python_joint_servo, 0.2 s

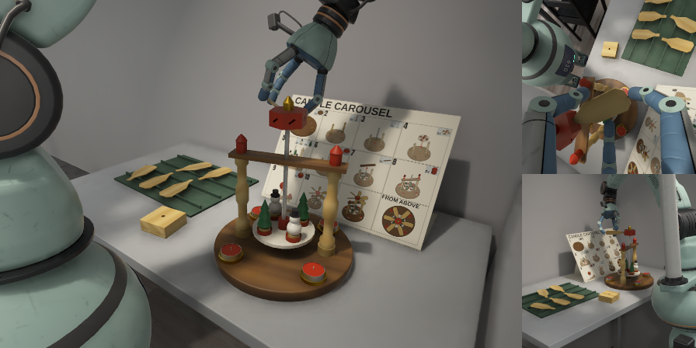R joints 21 25 91 16 88 -11, 389 -86 275, -38 40 -83, 86 -17 -48, 62, tips 0 -40 147, 34 20 147, -33 20 147. Torso joints 279. Base. Camera -150 -400 399, 77 50 -40, 55 -84 1
arm.servo_j([0.366, 0.438, 1.585, 0.281, 1.541, -0.192])
arm.gripper.move(0.062)
arm.move_thumb(0.000, -0.040, 0.147)
arm.move_index(0.034, 0.020, 0.147)
arm.move_middle(-0.033, 0.020, 0.147)
torso.move(0.279)
base.move(0.000, 0.000, 0.000)

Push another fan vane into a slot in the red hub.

arm.servo_j([0.363, 0.441, 1.578, 0.282, 1.545, -0.187])
arm.move_thumb(0.000, -0.039, 0.147)
arm.move_middle(-0.034, 0.020, 0.147)
